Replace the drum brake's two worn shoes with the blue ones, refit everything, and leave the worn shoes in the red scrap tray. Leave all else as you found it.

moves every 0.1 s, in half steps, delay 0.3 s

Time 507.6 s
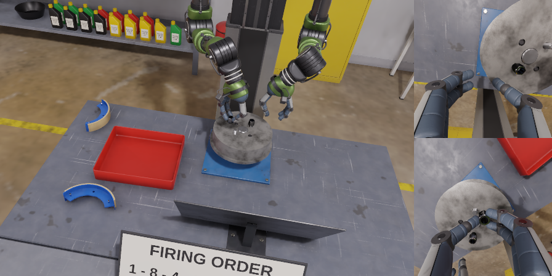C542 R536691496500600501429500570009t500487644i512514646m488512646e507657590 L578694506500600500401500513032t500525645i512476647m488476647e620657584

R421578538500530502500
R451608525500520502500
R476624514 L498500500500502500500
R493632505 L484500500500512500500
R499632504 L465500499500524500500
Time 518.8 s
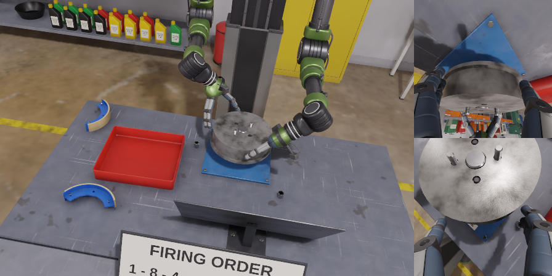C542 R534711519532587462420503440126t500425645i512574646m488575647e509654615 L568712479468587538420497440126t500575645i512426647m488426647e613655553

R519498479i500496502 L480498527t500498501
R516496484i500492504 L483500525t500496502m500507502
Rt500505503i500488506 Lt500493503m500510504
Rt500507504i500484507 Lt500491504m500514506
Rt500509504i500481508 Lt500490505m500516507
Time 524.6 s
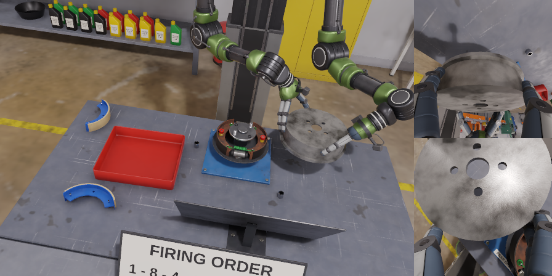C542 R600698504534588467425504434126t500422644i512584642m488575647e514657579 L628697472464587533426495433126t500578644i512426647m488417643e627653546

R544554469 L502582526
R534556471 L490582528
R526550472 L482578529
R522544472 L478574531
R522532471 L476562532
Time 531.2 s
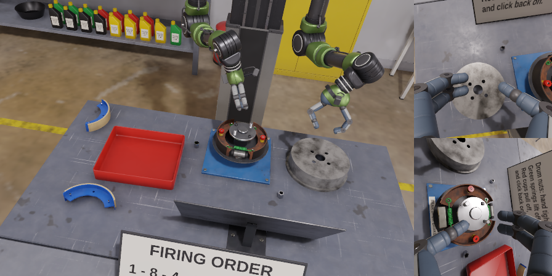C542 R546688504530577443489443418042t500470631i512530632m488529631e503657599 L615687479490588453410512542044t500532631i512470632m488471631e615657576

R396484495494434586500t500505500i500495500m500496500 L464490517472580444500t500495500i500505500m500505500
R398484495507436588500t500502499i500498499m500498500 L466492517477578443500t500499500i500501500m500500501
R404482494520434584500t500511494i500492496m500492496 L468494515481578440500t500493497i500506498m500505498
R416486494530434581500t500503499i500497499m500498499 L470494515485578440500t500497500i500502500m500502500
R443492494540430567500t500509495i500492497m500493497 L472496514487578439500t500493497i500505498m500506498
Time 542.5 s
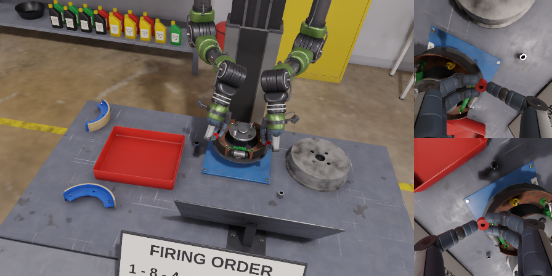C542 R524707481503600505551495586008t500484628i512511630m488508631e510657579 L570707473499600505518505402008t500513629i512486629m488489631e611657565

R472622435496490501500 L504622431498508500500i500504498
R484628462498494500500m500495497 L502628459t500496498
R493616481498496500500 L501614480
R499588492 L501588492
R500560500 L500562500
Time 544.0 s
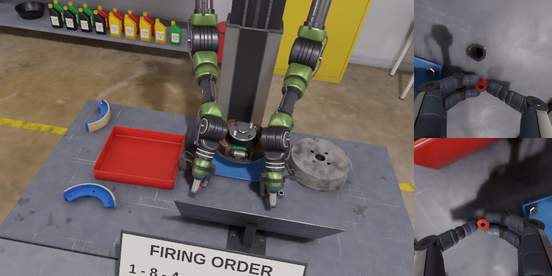C542 R515741456501600504539496592009t500484628i512511631m488509631e512648549 L572741446499600504508504400008t500513629i512485630m488489631e600648535

Rt500493501i500509500m500512500 Lt500508500i500491500m500489500
Rt500495501 Li500494500m500491499
Rt500499501 Li500498500m500494499
Rt500501500
Rt500501500
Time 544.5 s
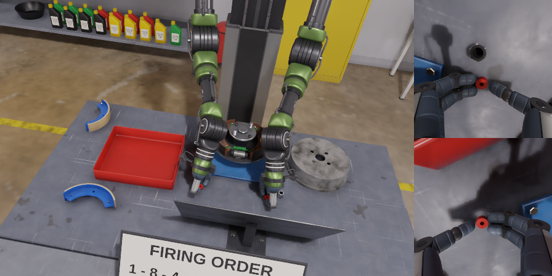C542 R515741456501600504539496592022t500478629i512518631m488516631e512648549 L572741446499600504508504400022t500519629i512479630m488482631e600648535

R500488502 L500488502
R500470502 L500470502
R501446504i500499500m500499500 L499446504
R504420512t500503499i500498499m500497499 L500420512t500497499i500501500m500502500
R507396521t500503500i500497500m500496499 L499394522t500497500i500503500m500503500
R513376534t500501499i500499499m500499499 L499374536500502500500t500499500i500501500m500501500
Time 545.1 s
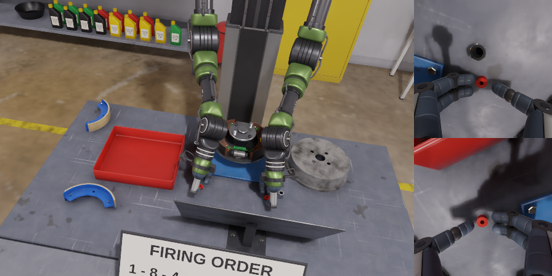C542 R515740456501600504540496592027t500477629i512522631m488522631e512649550 L572740446499600504508504400027t500522629i512479630m488478630e601648535

R523376557t500503499i500497499m500497499 L497376561t500497499i500502500m500502499
R535396586502498500500t500501500i500499500m500499500 L496394594502502500500t500499500i500500501m500501500
R545428613t500502500i500498500m500498500 L494428626t500498499i500501500m500502500
R552462632504496497500t500501501i500499501m500499501 L493462645504502499500t500499501i500502501m500502501
R555484640t500501500i500499500m500499500 L494486652504502499500t500499500i500501500m500501500
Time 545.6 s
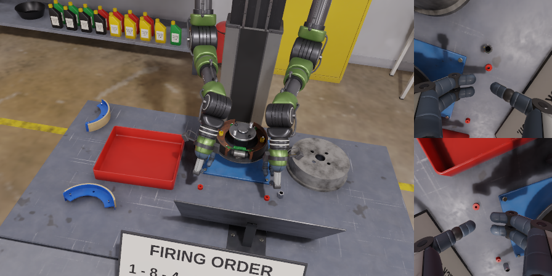C542 R517718461501600503540497592022t500480628i512519630m488519630e511653561 L571718451499600503508503400022t500520629i512481630m488480630e605653546

R555496640t500499500i500500501m500500501 L494496650504502499500t500500501i500502500m500501500
R548500622504498499500t500500501i500499500 L495500632i500501500m500501500
R536502596 L495500604504502499500
R523502563 L498500569
R513500534 L498500539
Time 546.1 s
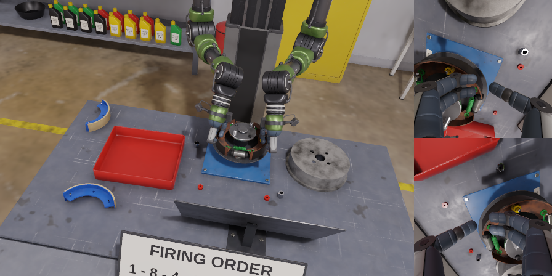C542 R527708487502600504538495593018t500482629i512518630m488517630e508657584 L570708480499600505506505400019t500518629i512482631m488482630e614657569

R506500515
hold
L500500502
hold
hold
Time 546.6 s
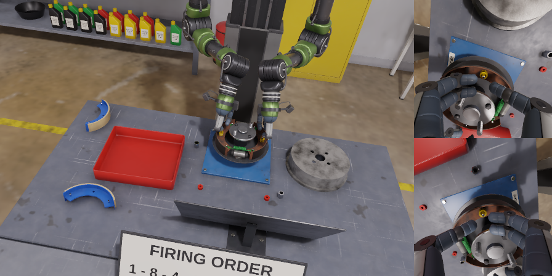C542 R532709501502600505537494593018t500482630i512517630m488517631e505657594 L569708495500600506506506400018t500518630i512483631m488483630e620657578

hold
hold
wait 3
R500500500
hold
hold
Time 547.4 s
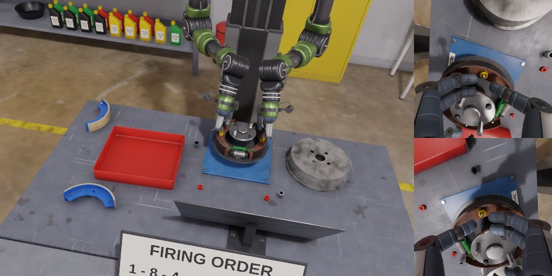C542 R532709501502600506537494593018t500482630i512517630m488517631e505657594 L569708495500600506506506400018t500518630i512483631m488483630e620657578

hold
R502514502 L498516500
R504530501 L496532501
R504538501 L496540501
R504534501 L498536500
R502530502 L500532500
R500526502 L500526502
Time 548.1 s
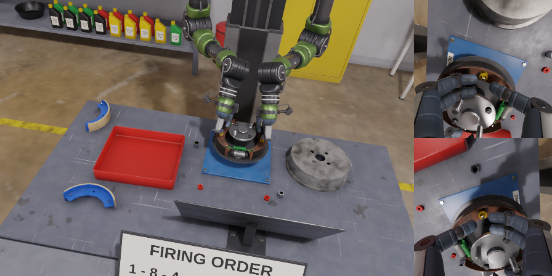C542 R533712501502600506537494593018t500482630i512517630m488517631e505657593 L569712495500600507505507400018t500518630i512483631m488483630e620657578

R500518502 L500518502
hold
hold
Rt500504500i500496500m500495499 Lt500497501i500504500m500504500
Rt500505500m500494499 Lt500496501i500505500m500505500
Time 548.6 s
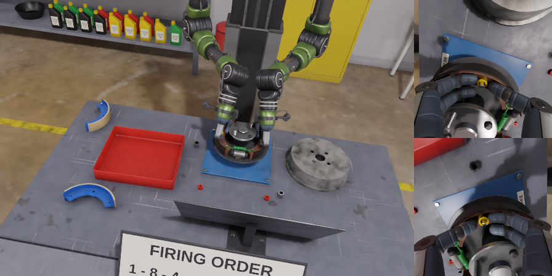C542 R533717500502600506537494593018t500482630i512517630m488517631e505657593 L568717495500600506505506400017t500517629i512483631m488483630e620657577

Rt500505500i500495500 Lt500496501i500505500m500505500
Rt500502500i500498500m500495500 Lt500496501i500501500m500505500
Rt500499500i500501500m500495500 Lt500501500m500505500
Rm500495500 Lt500502500i500500499m500505500
Rm500495500 Lm500505500
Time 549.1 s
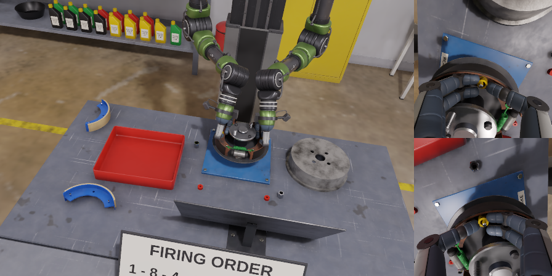C542 R533718500502600505537494593009t500487629i512514631m488512630e505657593 L568717495500600506505506400009t500513629i512486631m488488631e620657577

Rt500500501i500499499m500501500 Lt500500501m500500499
Rt500502499i500498499m500501499 Lt500498500i500502499m500500499
hold
hold
Rt500501500i500498499 Li500503499
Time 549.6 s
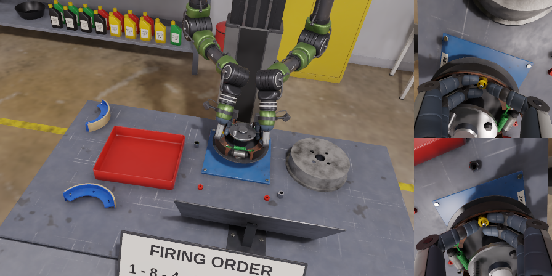C542 R533718500502600506537494593008t500486629i512515631m488507630e505657593 L568718495500600506505506400007t500513629i512485631m488493630e620657577

hold
hold
R500484502 L503486504
R500470502 L503472504
R500456502 L500458502500500502500
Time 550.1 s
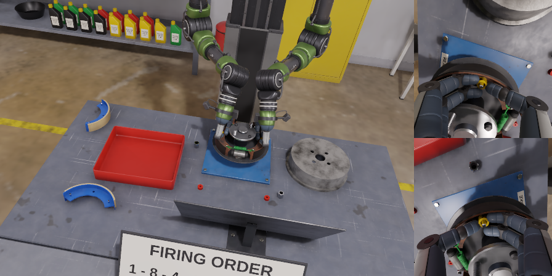C542 R533718501502600506537494593007t500487628i512514630m488508629e505657593 L568718495500600506505506400006t500512629i512486631m488493630e620657577

R496454499 L502454498
R481460483500498500500 L513460478500502500500
R460468459500496500500 L527468450500504500500
R433482431500492500500 L542482413500508500500
R418492407500490500500 L548492388500510500500
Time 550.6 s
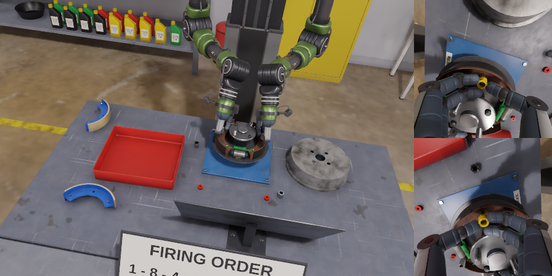C542 R533711500502600506537494593007t500487629i512514630m488508629e505657593 L569711494499600506505506400006t500513629i512486631m488493630e620657578

R429500387500488500500 L530498370500510500500
R457504373500488500500 L498502365500512500500
R503508370498488500500 L455506375498512500500
R540518375498490500500 L424516394498510498500
R553548395498492500500 L417548415498508498500
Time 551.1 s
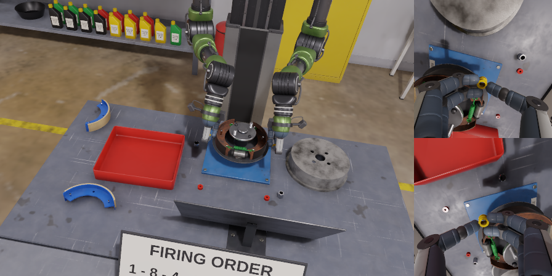C542 R519708483503600507531493595007t500487629i512514630m488508629e508657583 L576708474499600507499507400006t500513629i512486631m488493630e614657568

R546582414498492500500 L428582434498508500500
R526612442 L454612450
R512622460498496500500 L477622465
R503612479 L491612479498502500500
R501592490 L499592490t500498499i500502500
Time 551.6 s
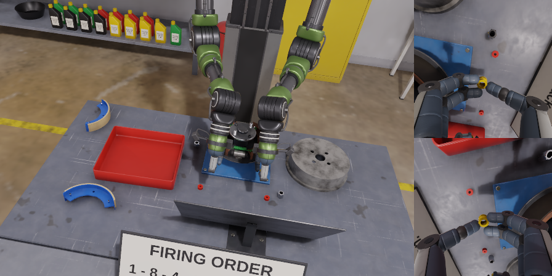C542 R526718458502600507524493597007t500487629i512514630m488508629e513652558 L562718452501600507492507401006t500513629i512486631m488493630e602652545

R500564498 L500564498
R500542502 L501542504
R501522504 L501522504
R501508504 L501508504
hold
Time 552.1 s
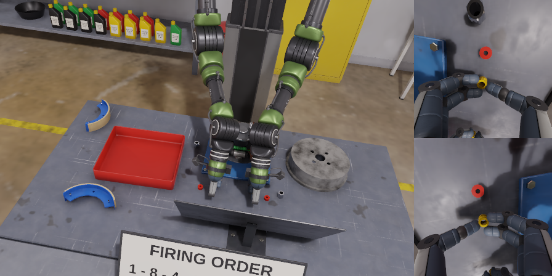C542 R527738454502600507523493597007t500487629i512514630m488508629e515646545 L560738448501600507491507401006t500512629i512486631m488493630e596647533

hold
Ri500499500 Li500502499
Lt500499500i500501500
Rt500499500i500501500m500501500 Lt500501500i500499500m500499500
Rt500497500i500502500m500503500 Lt500502500i500498500m500497500
Rt500496500i500504500m500504500 Lt500504500i500496500m500496500
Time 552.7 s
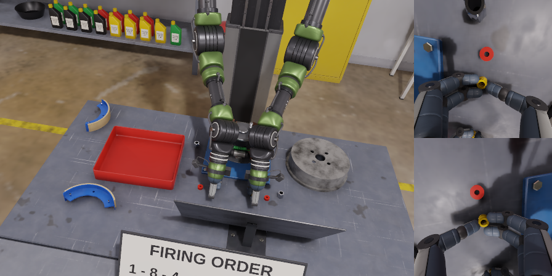C542 R527741454502600506523494597007t500487629i512514630m488508629e515646544 L560741448501600506491506401006t500512629i512485631m488493630e596646532

Rt500495500i500505500m500505500 Lt500505500i500495500m500495500
Ri500503500m500508501 Lt500505500i500496499m500491500
Rt500497501i500501500m500507501 Lt500504500i500499499
Rt500497501 Lm500494501
Rm500503500
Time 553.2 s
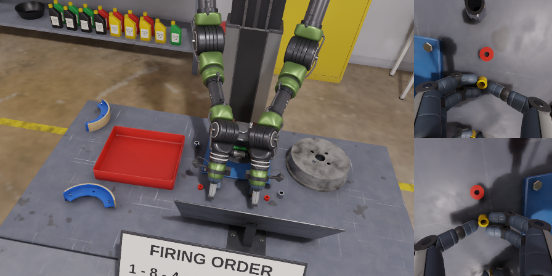C542 R527741454502600506523494597014t500483629i512518631m488511629e515646544 L560741448501600506491506401014t500516629i512482632m488489630e596646532

R500496502 L500496502
R500480502t500498501m500501500 L500480502
R500460502 L500460502
R498436502t500500501 L502436502
R499418504t500501500 L503418504
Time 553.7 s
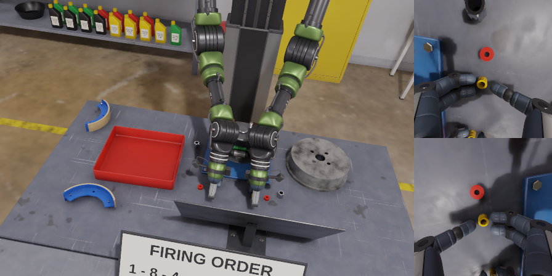C542 R527741454502600506523494597022t500480629i512519631m488519630e515646544 L560741448501600506491506401022t500520629i512480631m488481631e596646532

R495398507 L505398503
R493384507 L509386505
R478388515 L525388506
R463406524 L542406512
R454440529 L553438515
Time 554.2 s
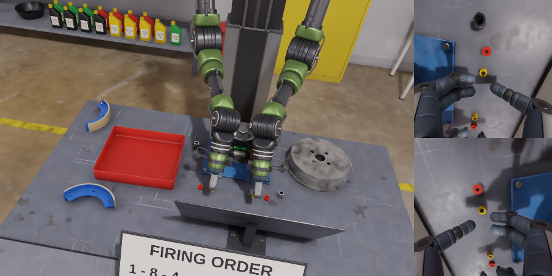C542 R527728454502600506523494597022t500480630i512519631m488519630e514649551 L560728448500600506491506401022t500520629i512480631m488481631e599649538

R456470529 L551468515
R471490520 L536490511
R485496510
hold
hold
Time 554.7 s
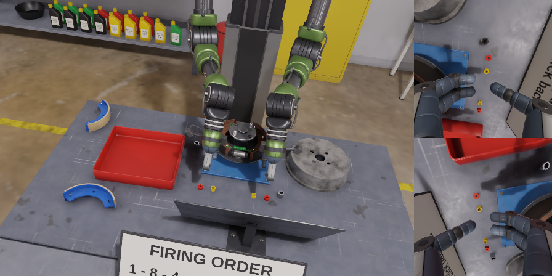C542 R519710458502600506523494597022t500480630i512519631m488519630e511652558 L568710450500600506491506401022t500520629i512481631m488481631e604652544

hold
L500498502
Lt500502503i500498502m500498502
Lt500514512i500487511m500487511
Lt500534518i500467517m500467517
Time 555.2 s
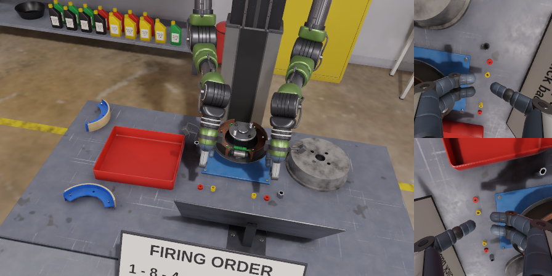C542 R518710459502600506523494597022t500480630i512519631m488519630e510653559 L570710450501600506491506401022t500520629i512481631m488481631e605653545

Lt500546513i500458514m500458514
Lt500539504i500464505m500463505
Lt500523498i500477499m500477499
Li500487498m500487498
hold
hold
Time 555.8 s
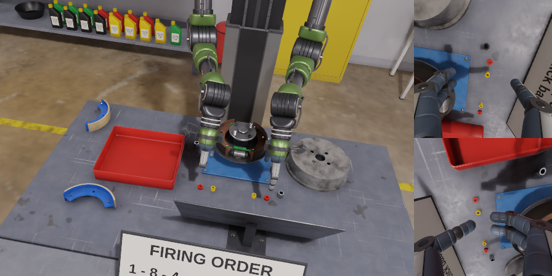C542 R518710459502600506523494597022t500480630i512519631m488519630e510653559 L570710450501600506491506401110t500566647i512439649m488439649e605653545

Rt500498502i500502502m500502502 Lt500501500
Rt500486511i500513511m500514511
Rt500466517i500533517m500533517
Rt500454513i500542514m500542514
Rt500461505i500536505m500536506
Rt500477499i500523499m500522500
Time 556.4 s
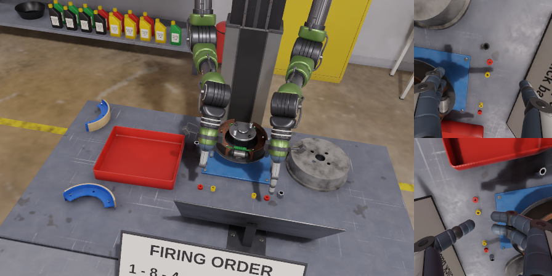C542 R518710459502600506523494597030t500476634i512523635m488523634e510653559 L570710450501600506491506401126t500575645i512426647m488426647e605653545

Ri500513498m500513498
Rt500497499
hold
R502488514500510498500t500508500i500491500m500492500 L502488512500490502500t500491500i500509500m500508500
R503472532497530496500t500512500i500488500m500489500 L507470531499470506500t500488500i500512500m500512500
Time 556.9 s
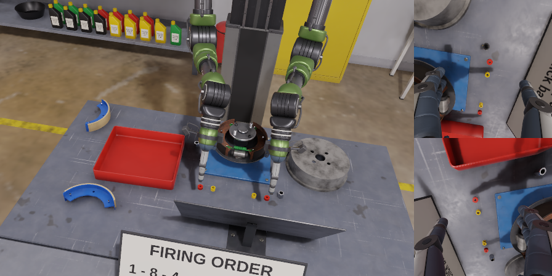C542 R518710459502600506523494597126t500426646i512571647m488571648e510653559 L570710450501600506491506401126t500575645i512426647m488426647e605653545

R506462558499552492500t500511499i500490499m500489499 L510460557501446510500t500489500i500511500m500511500
R512464579498574488500t500510499i500490499m500490499 L516464579504426514500t500489499i500510499m500510499
R514476593502586484500t500511500i500489500m500490500 L518476592506414515500t500489500i500510500m500511500
R512488597503594481500t500512500i500488500m500488500 L520488596510408515500t500489500i500511500m500511500
R512496595507594481500t500512500i500488500m500488500 L518496596512406514500t500488500i500511500m500512500
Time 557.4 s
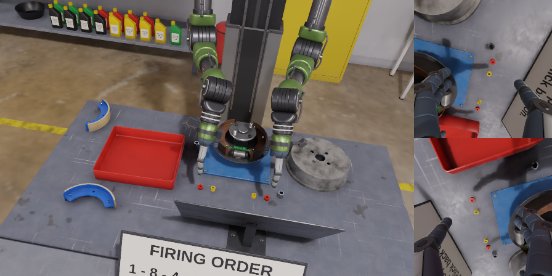C542 R518707463505600505537494593109t500436646i512563647m488562647e510654563 L571706454497600506505506400110t500564646i512437647m488437647e606654549

R512500595511594480500t500511500i500488500m500489500 L520500594516406514500t500488500i500511500m500511500
R512500595515594480500t500512500i500488500m500488500 L520502594520406515500t500489500i500511500m500511500
R512500597517594477500t500512500i500488500m500488500 L518500596522406515500t500488500i500511500m500512500
R511498591517586479500t500512500i500488500m500488500 L517500590524414515500t500488500i500512500m500512500
R510500581517574481500t500512500i500488500m500488500 L516500579524426513500t500488500i500512500m500512500
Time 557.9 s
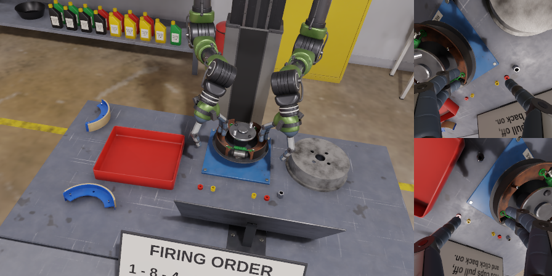C542 R521704481518598500581485556079t500451646i512547647m488547647e509657577 L574703472483598505559515421080t500549646i512452647m488452647e611657562

R509500559516554486500t500512500i500488500m500488500 L511500559520446509500t500488500i500512500m500512500
R505500536511532490500t500512500i500488500m500488500 L507500535513468506500t500488500i500513500m500513500
R502500516505514495500t500503499i500497499m500497499 L502500516507486503500t500498499i500502499m500502499
R501500506t500504499i500497499m500497499 Lt500496499i500504499m500503499
Rt500501500i500499500m500499500 Lt500499500i500501500m500501500
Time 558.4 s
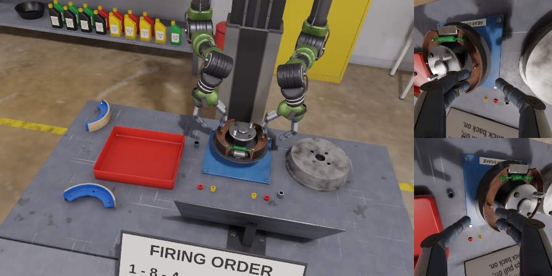C542 R524704501532595494594468492040t500471646i512528647m488528647e507657587 L578703492468595505592533478041t500529646i512470647m488471647e615657571

Rt500504500i500497500m500497500 L500498502500500500500t500495500i500504500m500504500
L501498504
Rt500502500i500498500m500497500 Lt500498500i500503500
Rt500502500m500499500 Lt500498500
Rt500502500i500498500m500498500 Lt500498499i500502499m500502499
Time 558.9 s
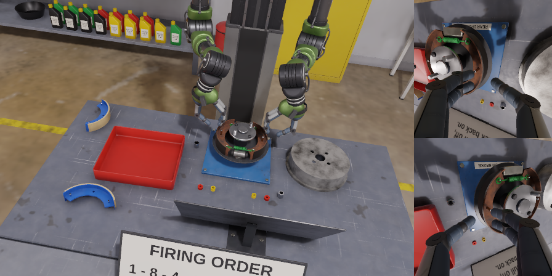C542 R524704503534594494593466485027t500478645i512522646m488522646e507657588 L578704494466594506593534485029t500523645i512477647m488477646e616657571

Rt500501500i500499500m500499500 Lt500499500i500501500m500501500
Rt500499500 Lt500501500i500501500
R502502502 L498502502t500502501
R506516499 L494516501
R512532496 L488532502
R515542494 L484544500
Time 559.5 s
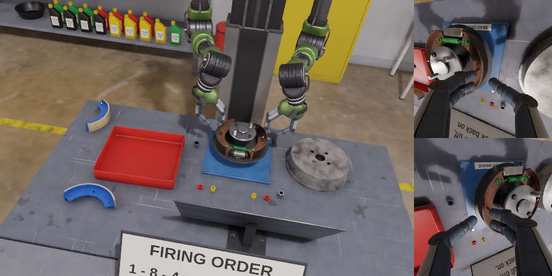C542 R524704503534594494593466485021t500481645i512519646m488519646e507657588 L578703494466594505593534485021t500519645i512481646m488480646e616657572

R517544493 L484544500
R516538496 L486538500
R512530498 L488530502
R506518501 L492518503
hold
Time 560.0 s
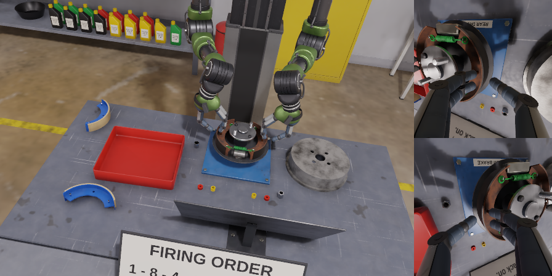C542 R526710502534594495593466485022t500480645i512519646m488519646e507657587 L576710494466594506593534485022t500520646i512481646m488480646e615657571

hold
Rt500503500i500497500m500497500 Lt500495500i500503501m500503501
Rt500504500i500496500m500496500 Li500504501m500504501
Rt500504500m500496500 Lt500494500i500505500m500505500
Rt500504500i500495500m500496500 Lt500495500i500506500m500506500
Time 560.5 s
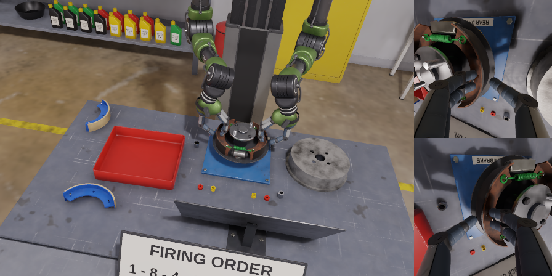C542 R528714502534594494593466485022t500480645i512519646m488519646e507657586 L574714494466594506593534484022t500520646i512481646m488481646e615657571

Rt500504500i500495500m500496500 Lt500495500i500507500m500506500
Rt500504500i500495500m500496500 Lt500494500i500507500m500506500
Rt500504500i500495500m500496500 Lt500494500i500507499m500506500
Rt500499500i500495500m500496500 Lt500500499i500508499m500506500
Rt500499500i500495500m500496500 Lt500493496i500506497m500506497
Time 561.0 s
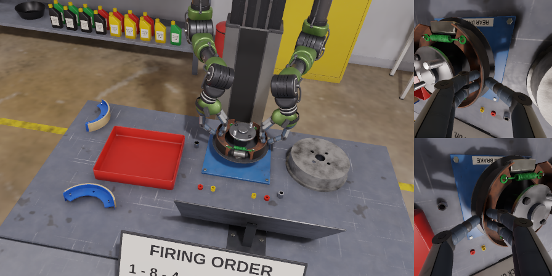C542 R528714502534594494593466485010t500487645i512514647m488513646e507657587 L574714494466594505593534484007t500512646i512487648m488488647e615657571

Ri500494500m500495500 Lt500482490i500514493m500514492
Ri500499499m500499500 Lt500472483i500521488m500521488
Rt500509496i500493496m500494497 Lt500477487i500518491m500518491
Rt500517492i500487493m500489494 Lt500480489i500516492m500517491
Rt500521489i500484492m500485492 Lt500480490m500517492
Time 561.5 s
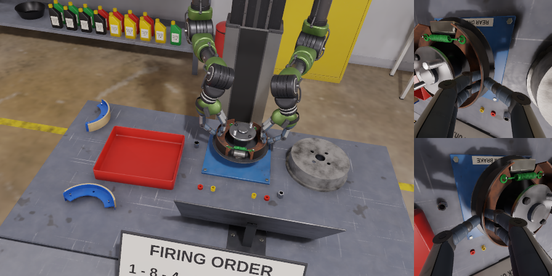C542 R528714502534594494593466485005t500487645i512509647m488509647e507657587 L574714494466594505593534484001t500509645i512492647m488492647e615657571

Rt500519490
hold
Rt500518491
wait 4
R500496500
hold
hold
hold
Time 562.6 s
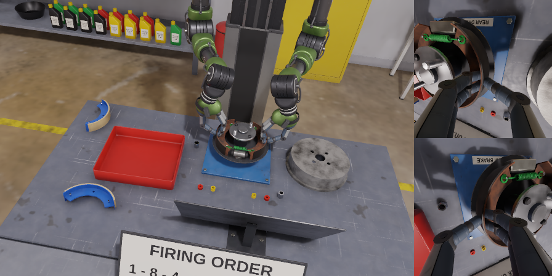C542 R528714502534594494593466485000t500490644i512507646m488507646e507657587 L574714494466594505593534484000t500508644i512492647m488491647e615657571

R500482502 L500482500
R500466502 L500466500
R500452502t500519491i500483492m500484492 L500454500t500479489i500517491m500519490
R500448502t500522488i500481490m500481490 L500450502t500477487i500520490m500521488
R501444504496500501500t500524486i500479488m500479488 L501444506496500501500t500478488i500519491m500521489
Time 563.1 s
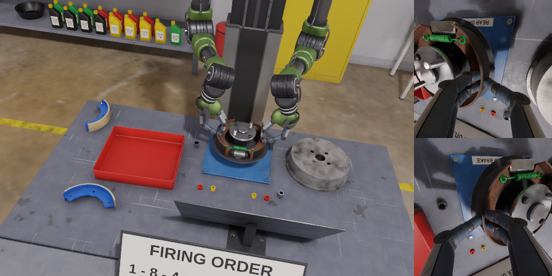C542 R528713501534594495593466485000t500490644i512507646m488507646e507657586 L574713494466594505593534484000t500508644i512492647m488491647e615657571

R499438508490500501500t500525485i500478488m500478488 L501436508490500501500t500477487i500520490
R500430512482500503500t500522487i500480489m500480489 L502428512482500503500t500474485i500522488m500523487
R502424514476500503500t500519490i500482491m500482491 L502424514477500505500t500473483i500523487m500524486
R502428514476500501500t500522488i500480489m500480489 L502430514477500505500t500473484
R502438512478500501500t500525486i500478488m500478488 L502440512479500505500t500474484
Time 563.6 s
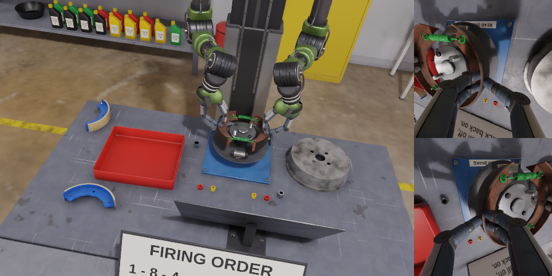C542 R528702502533594491593466486000t500491643i512507646m488507646e507657587 L574702494466594502593534483000t500508644i512492647m488492646e615657571

R501460508486500502500 L501460508486500502500
R501480504492500501500m500478487
Rt500524486
hold
hold
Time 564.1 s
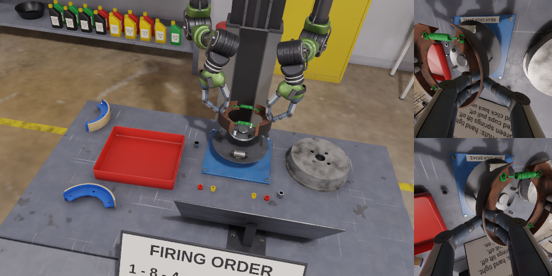C542 R528689503531592477594467491000t500491643i512507646m488507646e505657594 L574689496464592488592533478000t500508644i512492647m488492646e619657578

hold
R501496504 L501496504498500502500
hold
R501498504
hold
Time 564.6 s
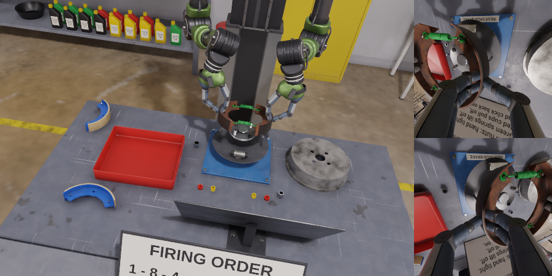C542 R528689503531592477594467492000t500491643i512507646m488507646e505657594 L574689495464592488592533478000t500508644i512492647m488492646e619657578

hold
B501498499
B502490495
B504480490
R494498503500500498500 B506469484
B507459479
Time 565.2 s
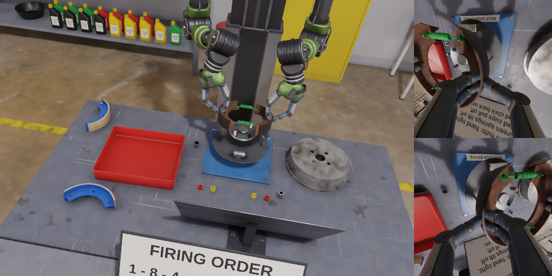C542 R528689503531592477594467492000t500491643i512507646m488507646e505657594 L574689495463592487592534478000t500508644i512492647m488492646e619657578

Lt500474485m500525485 B508450474
B510444471
B511440469
B511437468
B510436467
